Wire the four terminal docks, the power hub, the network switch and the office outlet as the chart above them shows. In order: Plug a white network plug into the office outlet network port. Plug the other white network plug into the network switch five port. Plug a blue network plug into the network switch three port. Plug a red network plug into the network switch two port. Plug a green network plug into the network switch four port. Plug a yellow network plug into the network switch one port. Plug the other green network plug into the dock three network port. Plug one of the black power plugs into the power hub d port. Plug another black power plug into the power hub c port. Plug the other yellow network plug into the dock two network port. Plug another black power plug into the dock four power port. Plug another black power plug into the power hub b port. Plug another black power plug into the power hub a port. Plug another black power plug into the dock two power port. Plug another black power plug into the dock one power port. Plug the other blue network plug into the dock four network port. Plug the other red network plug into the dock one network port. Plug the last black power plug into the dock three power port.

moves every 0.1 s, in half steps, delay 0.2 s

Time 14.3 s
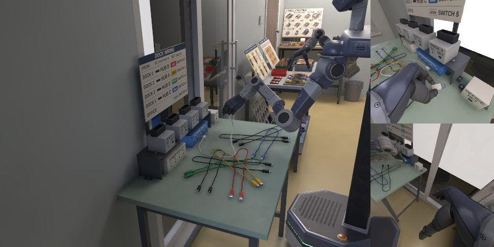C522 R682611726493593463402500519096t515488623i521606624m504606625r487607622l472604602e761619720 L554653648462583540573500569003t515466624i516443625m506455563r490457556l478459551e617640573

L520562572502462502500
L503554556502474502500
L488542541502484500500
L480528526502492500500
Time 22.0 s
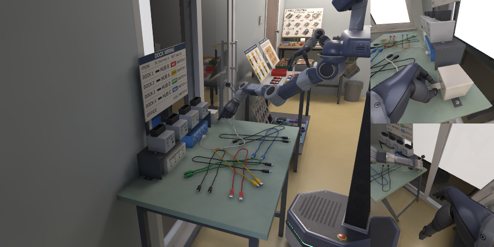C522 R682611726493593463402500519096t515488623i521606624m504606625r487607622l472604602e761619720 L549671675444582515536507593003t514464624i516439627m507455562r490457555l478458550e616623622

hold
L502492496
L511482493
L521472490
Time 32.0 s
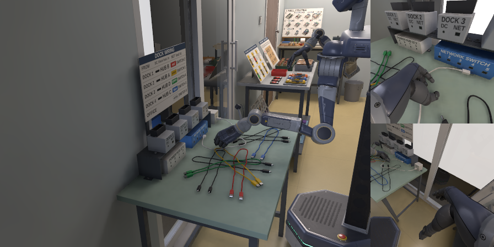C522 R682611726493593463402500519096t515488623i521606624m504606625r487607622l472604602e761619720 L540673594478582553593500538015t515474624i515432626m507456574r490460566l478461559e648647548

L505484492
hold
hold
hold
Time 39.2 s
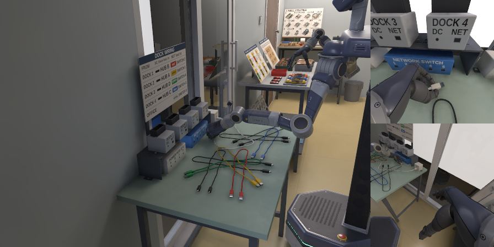C522 R682611726493593463402499519096t515488623i521606624m504606625r487607622l472604602e761619720 L534675625502582557600500496006t516468625i515438625m506456574r490459566l479461559e625637550

Lt500494498i501505499
Lt501483493i503515494m500500497r500500497l500500498
Lt502474488i505524489
Lt502472488i505525488m500500497r500500497l500500497
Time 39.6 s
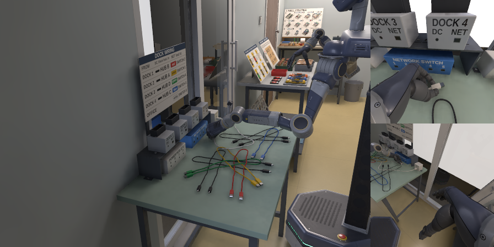C522 R682611726493593463402500519096t515488623i521606624m504606625r487607622l472604602e761619720 L534675625502582557600500496003t516466625i516440626m506456574r490459566l479461559e624637550

Lm500500497r500500497
Lm500500497r500500497l501500498
Lm500500497r500500497l501499498
Li505525488m500500497r500500497l500499498
L502500498
L504490498t501473488m500500497r500499497l500500498
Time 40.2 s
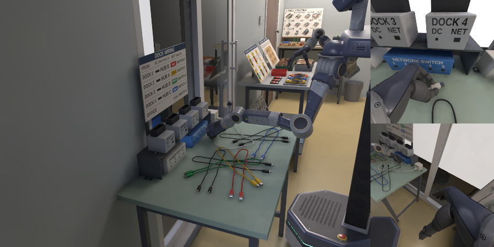C522 R682611726493593463402500519096t515488623i521606624m504606625r487607622l472604602e761619720 L534676625502582557600501496001t517464624i516441625m507456568r490460560l479460555e624637550

L506478497500498500500t501476490i504522490m500500497l500499498
L510460497500488500500t500485495i502514495m500500497l500499498e507500493
L516450499500476500500t500488496i500511496m500499498r499499499
L518460504500464500500t502487496i499513496m500499498
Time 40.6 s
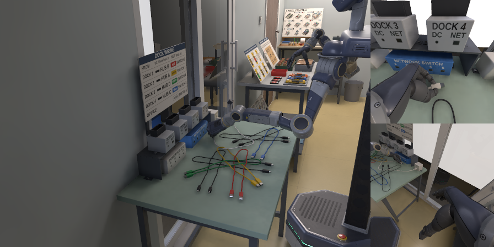C522 R682611726493593463402500519096t515488623i521606624m504606625r487607622l472604602e761619720 L534673625501582557600500498001t515464624i519441625m507456565r490459557l479459552e625637550

L517476508500454502500t503484494i502516494r499499499
L515488507498448502500t504481493i503519493r500499499
L515494507498448502500t504478492i504521491
L515498509498448502500t504476490i504524489e500516544
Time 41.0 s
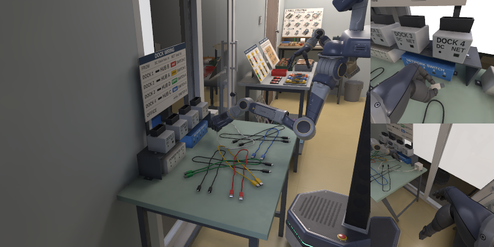C522 R682611726493593463402500519096t515488623i521606624m504606625r487607622l472604602e761619720 L537665626484582555596501527002t514464624i516440625m507455562r490458556l478458551e630642554

L515500509498448502500t504474489i505526488r500499500e488506543
L515502507498448502500e480500544
L515506509498448502500t506474489e472494548
L513508511498450502500t508474489e465490549
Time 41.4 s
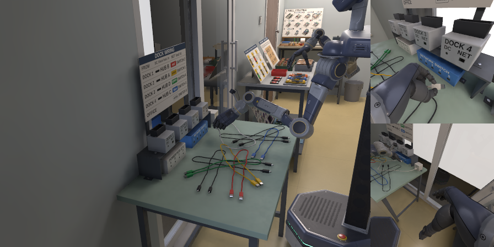C522 R682611726493593463402500519096t515488623i521606624m504606625r487607622l472604602e761619720 L540665627463582543578503562001t513464624i518441625m507455562r490457556l478458551e630646564

L507512511498454500500
L491516515498464500500t507476490i504522490
L476520520498476500500t505474489i504524489
L474516518500488500500t504476490i504522490l500500499
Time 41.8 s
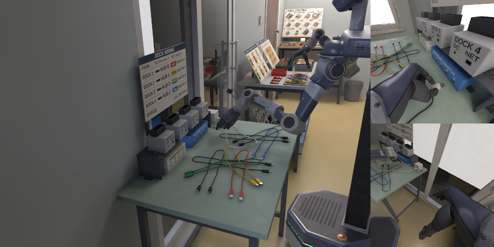C522 R682611726493593463402500519096t515488623i521606624m504606625r487607622l472604602e761619720 L541667629449582526551504586002t516464624i516441625m507455562r490457556l478458551e624645574

L479510510t503480492i503519492
L488504503t503482493i500518492
Lt504489496i497512495r500500499
L500498500500500500500i501512496
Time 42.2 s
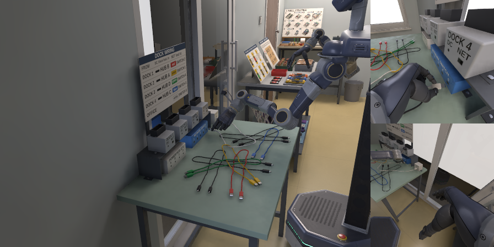C522 R682611726493593463402500519096t515488623i521606624m504606625r487607622l472604602e761619720 L535670632447582521544505590002t515464624i518440625m507455562r490457556l478458551e618641582

Li501511496
L502498498
hold
hold
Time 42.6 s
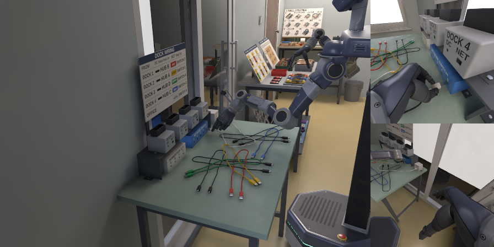C522 R682611726493593463402500519096t515488623i521606624m504606625r487607622l472604602e761619720 L535670633447582521544505590003t517465624i516440625m507455562r490457555l478458550e618640582

hold
hold
hold
hold
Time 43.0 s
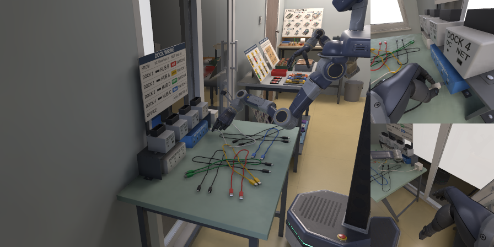C522 R682611726493593463402500519096t515488623i521606624m504606625r487607622l472604602e761619720 L535670633447582521544505590002t517465624i516440625m507455562r490457555l478458550e618640582

hold
Lt501489497i502512496
hold
hold
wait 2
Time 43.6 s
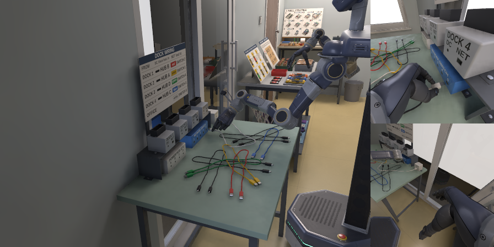C522 R682611726493593463402500519096t515488623i521606624m504606625r487607622l472604602e761619720 L535670633447582521544505590003t517465624i516440625m507455562r490457555l478458550e618640582

hold
hold
hold
hold
hold
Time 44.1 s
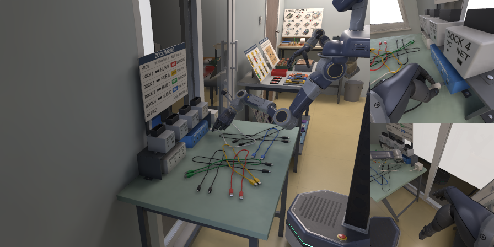C522 R682611726493593463402500519096t515488623i521606624m504606625r487607622l472604602e761619720 L535670633447582521544505590003t517465624i516440625m507455562r490457555l478458550e618640582

hold
hold
hold
hold
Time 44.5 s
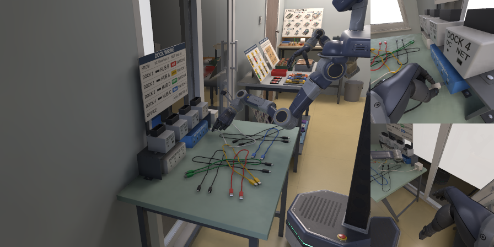C522 R682611726493593463402500519096t515488623i521606624m504606625r487607622l472604602e761619720 L535670633447582521544505590003t517465624i516440625m507455562r490457555l478458550e618640582

hold
hold
hold
hold
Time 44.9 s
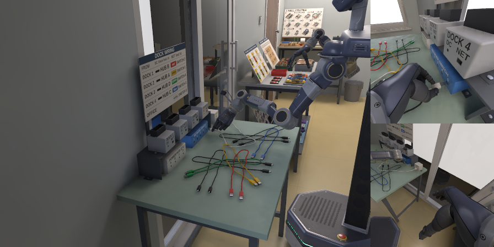C522 R682611726493593463402500519096t515488623i521606624m504606625r487607622l472604602e761619720 L535670633447582521544505590003t517465624i516440625m507455562r490457555l478458550e618640582

hold
hold
hold
hold
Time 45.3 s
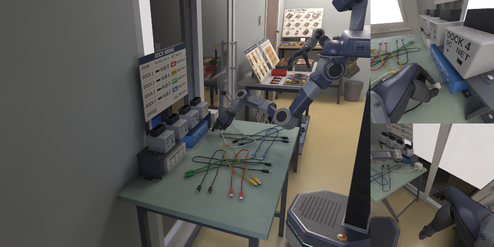C522 R682611726493593463402500519096t515488623i521606624m504606625r487607622l472604602e761619720 L535670633447582521544505590003t517465624i516440625m507455562r490457555l478458550e618640582

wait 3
L492500501500498496500
L484502505499498494500
L486500505
L492500503
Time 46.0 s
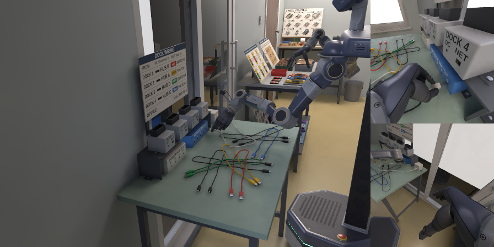C522 R682611726493593463402500519096t515488623i521606624m504606625r487607622l472604602e761619720 L534670633449583521543504590003t517465624i516440625m507455562r490457555l478458550e617640583

L494498501
L494498501
hold
Lt501487496i502514495
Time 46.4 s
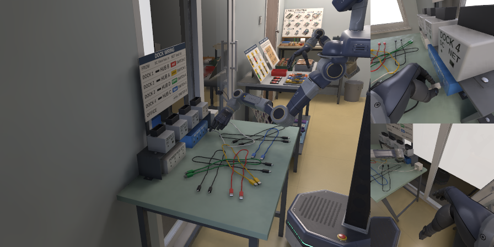C522 R682611726493593463402500519096t515488623i521606624m504606625r487607622l472604602e761619720 L532671634450584520543504590003t516465624i516440625m507455562r490457555l478458550e615638585

Lt502484495i503517494
Lt502482493i503519492
Lt503479492i504522491
Lt504477490i505524489
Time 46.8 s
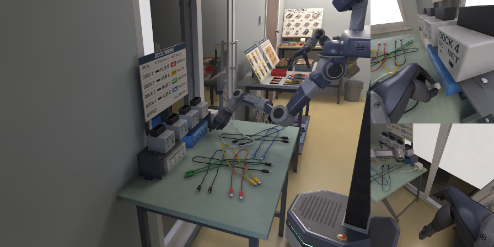C522 R682611726493593463402500519096t515488623i521606624m504606625r487607622l472604602e761619720 L532671634450584520543504590002t515464624i516440625m507455562r490457555l478458550e614638585

Lt504475489i505527488
hold
hold
hold
hold
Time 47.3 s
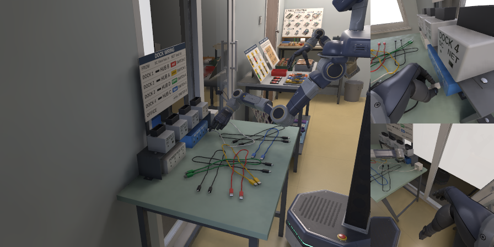C522 R682611726493593463402500519096t515488623i521606624m504606625r487607622l472604602e761619720 L532671634450584520543504590001t516463624i516440625m507455562r490457555l478458550e614638585

hold
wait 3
L497500506500498500500
L495500512t506466482i507536479m500500501r500500501l500500501
L495498514500498500500t507464480i508539477
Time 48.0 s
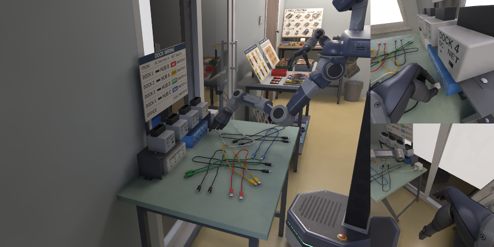C522 R682611726493593463402500519096t515488623i521606624m504606625r487607622l472604602e761619720 L532671634450584520543504590001t516463624i516440625m507455562r490457555l478458550e614638585

L493498513
L495500510502500500500i509539476
hold
hold
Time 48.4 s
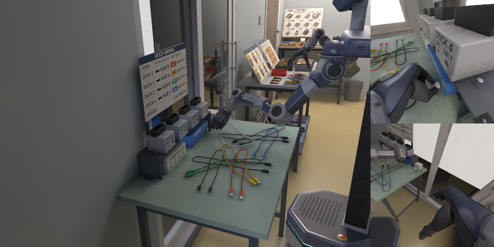C522 R682611726493593463402499519096t515488623i521606624m504606625r487607622l472604602e761619720 L531671635450584518540505591000t516462623i515439625m507455563r490457556l478458551e613636588

hold
hold
hold
hold
hold
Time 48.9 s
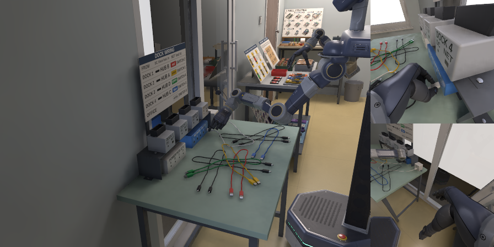C522 R682611726493593463402499519096t515488623i521606624m504606625r487607622l472604602e761619720 L531671636450584518540504591000t516461623i515439625m507455563r490457556l478458551e613636588

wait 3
L495498508t505466481i509540476r500500499
L493498507
L491498511500500502500
L487498513502498502500
L484498517502498500500
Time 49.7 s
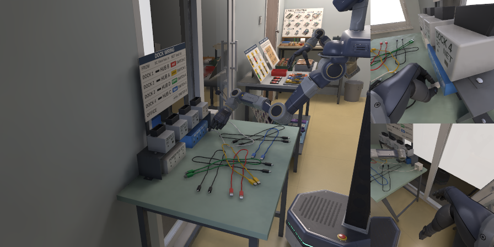C522 R682611726493593463402499519096t515488623i521606624m504606625r487607622l472604602e761619720 L531671636450584518540504592000t516461623i515438625m507455563r490457556l478458551e613636588

L482498518t507467482i509542475
L489498515502500502500i509541476
Lt507466480i509541477
L491498511502504502500
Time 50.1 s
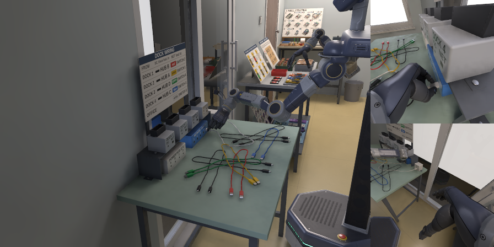C522 R682611726493593463402499519096t515488623i521606624m504606625r487607622l472604602e761619720 L529671637450585516537505593000t514460622i515437625m507455563r490457556l478458551e611634591

hold
hold
L495500506t508469483i509541478
L500500500t507472485i508539481
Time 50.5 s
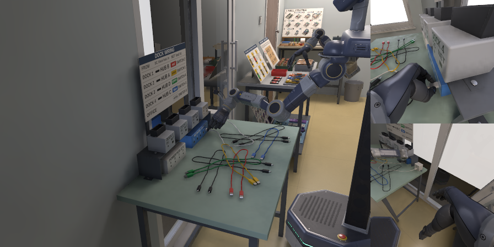C522 R682611726492593463402499519096t515488623i521606624m504606625r487607622l472604602e761619720 L529671637449585516537505593000t512458622i515436625m507455563r490457556l478458551e611633592

L502500496t507473486i508537482
L505500492t506474487i507536483
L505500494t505474487i507535484
L504500496i506533485e497496494
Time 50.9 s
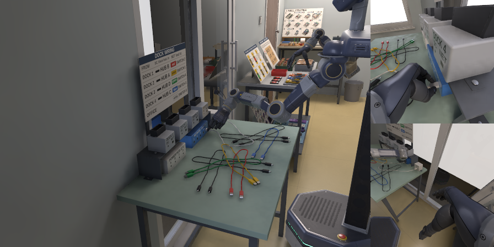C522 R682611726493593463402500519096t515488623i521606624m504606625r487607622l472604602e761619720 L529671637449584517537504593000t514459622i515436625m507455563r490457556l478458551e612634590

Lt504477489i506529487e494496495
Lt504474487i506532485
Lt503480491i505525490
Lt501493498i502509498
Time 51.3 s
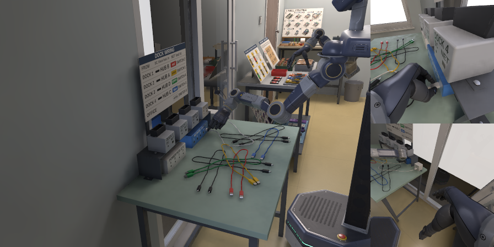C522 R682611726493593463402500519096t515488623i521606624m504606625r487607622l472604602e761619720 L529671636448584517538504592000t515461623i515437625m507455563r490457556l478458551e612635589

Lt500501500i500499500
Lt500502500i500498500
Lt500503500i500497500
Lt500503500i500496500
L500498498t500509501i500495500m500502503r500502504l501502502
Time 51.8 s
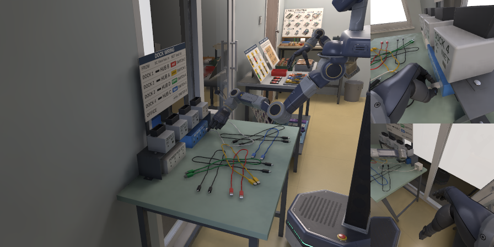C522 R682611726493593463402500519096t515488623i521606624m504606625r487607622l472604602e761619720 L530671636449584517538504592003t515463623i515435626m507455563r490457556l478458551e612635589

Lt500509501i500498500m500500506r500501504l501502503
Li500501500m500500506r500502507l501501505
Lm500500506l500501503
Lm499501505r500500504l500500502
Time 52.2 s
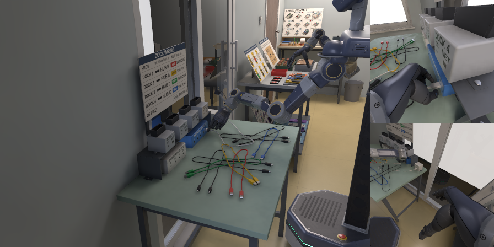C522 R682611726493593463402500519096t515488623i521606624m504606625r487607622l472604602e761619720 L530671636449584517538504592013t515471624i515430626m507456566r490458559l478460553e612635589

Lr500500502l500500502
Lr500500502
Lm500500502
L500496498r500500501l501500502
